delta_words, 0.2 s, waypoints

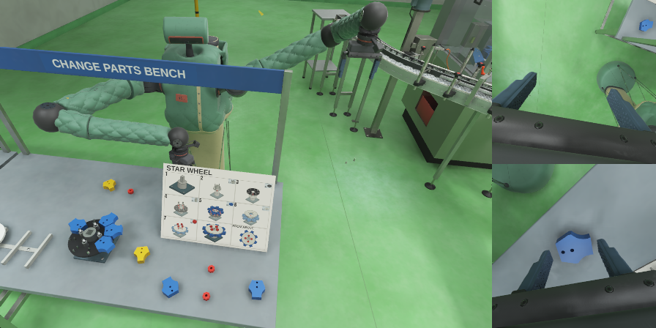R -265 922 977, 0 100 0, 83 0 -56, 70. L 442 456 1063, 0 100 0, -100 0 5, 110. Base. Camera 970, 2 66 75, 100 -3 0

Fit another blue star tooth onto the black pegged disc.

R right 1 down 3 L right 0 tipaway 0
